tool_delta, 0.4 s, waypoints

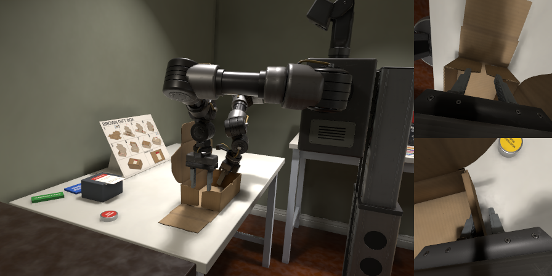R 83 444 1263, -33 91 27, 44 -10 89, 26. L -7 385 1029, 0 100 1, -92 0 40, 53. Base. Camera 476, 1 19 98, 100 -4 0

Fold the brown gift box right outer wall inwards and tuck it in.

R496503515489501501497 L501500509501501500501
